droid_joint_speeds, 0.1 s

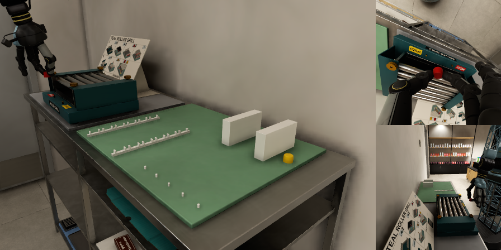R joints -9 24 12 130 -44 16 -29, 587 160 192, 27 -1 -96, 0 100 -1, 18, tips 0 -23 175, 30 94 176, 0 18 177, -30 97 176. Torso joints 671. Base. Camera -88 -853 384, 81 47 -36, 50 -86 0

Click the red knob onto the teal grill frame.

[-0.52, 0.36, -0.29, -0.26, -0.18, -0.07, 0.45, 0.98, 0.000, 0.000, 0.000, 0.000, 0.000, 0.000, 0.000, 0.000, 0.000, 0.000, 0.000, 0.000, -0.001, 0.000, 0.000, 0.00]
